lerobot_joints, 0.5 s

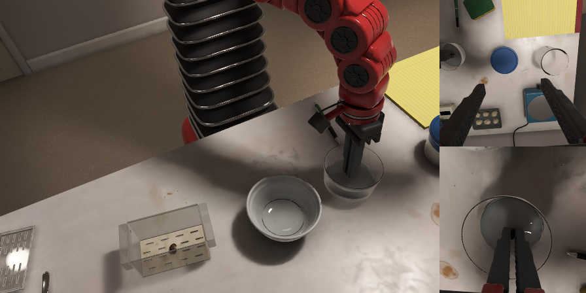R joints 17 24 -21 0 -18 -24 -56, 681 -25 35, 13 -3 -99, -99 10 -13, 6. L joints 32 37 -17 2 12 -38 5, 700 223 349, 0 0 -100, 0 100 0, 80. Torso joints 718. Camera 989 -363 619, -63 17 -76, 38 92 -11
{"right_j1.pos": 17.1, "right_j2.pos": 23.7, "right_j3.pos": -21.3, "right_j4.pos": 0.5, "right_j5.pos": -17.8, "right_j6.pos": -24.0, "right_j7.pos": -56.3, "right_grip.pos": 7, "left_j1.pos": 31.9, "left_j2.pos": 36.5, "left_j3.pos": -17.2, "left_j4.pos": 1.7, "left_j5.pos": 11.8, "left_j6.pos": -37.6, "left_j7.pos": 5.4, "left_grip.pos": 100, "t1.pos": 718.4}

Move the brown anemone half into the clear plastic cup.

{"right_j1.pos": 14.8, "right_j2.pos": 23.5, "right_j3.pos": -19.8, "right_j4.pos": 0.3, "right_j5.pos": -18.0, "right_j6.pos": -23.3, "right_j7.pos": -56.5, "right_grip.pos": 10, "left_j1.pos": 32.0, "left_j2.pos": 36.5, "left_j3.pos": -17.2, "left_j4.pos": 1.7, "left_j5.pos": 11.8, "left_j6.pos": -37.6, "left_j7.pos": 5.4, "left_grip.pos": 100, "t1.pos": 718.4}
